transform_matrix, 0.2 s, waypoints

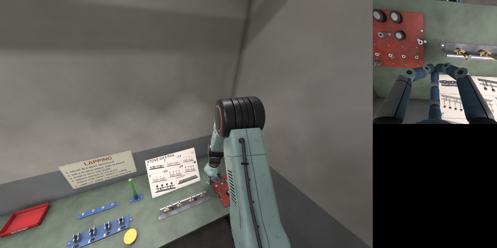R 319 -279 121, 0 -1 -100, 70 71 -1, 4, tips 0 -9 147, 9 5 146, -9 5 147. Base. Camera 41 152 800, 67 -56 -49, -64 -77 0
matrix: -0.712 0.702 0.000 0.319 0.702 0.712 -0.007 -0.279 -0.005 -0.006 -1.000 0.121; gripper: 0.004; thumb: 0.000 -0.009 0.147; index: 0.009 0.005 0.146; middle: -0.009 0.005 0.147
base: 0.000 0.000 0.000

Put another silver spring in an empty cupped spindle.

matrix: -0.712 0.702 -0.002 0.333 0.702 0.712 0.000 -0.180 0.001 -0.002 -1.000 0.126; gripper: 0.000; thumb: 0.000 -0.001 0.143; index: 0.000 0.000 0.141; middle: 0.001 -0.002 0.141
base: -0.001 0.000 0.000
